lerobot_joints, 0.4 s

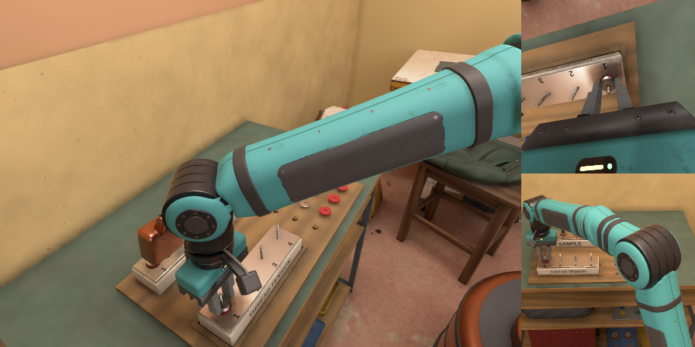R joints -20 23 87 0 70 36, 819 270 798, 0 0 -100, 28 96 0, 25. Camera 646 530 1279, 27 -76 -59, -95 -30 -4
{"j1.pos": -19.6, "j2.pos": 22.6, "j3.pos": 87.4, "j4.pos": -0.1, "j5.pos": 69.7, "j6.pos": 35.7, "grip.pos": 22}

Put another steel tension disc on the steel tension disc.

{"j1.pos": -19.6, "j2.pos": 22.7, "j3.pos": 87.9, "j4.pos": -0.1, "j5.pos": 69.2, "j6.pos": 35.7, "grip.pos": 0}
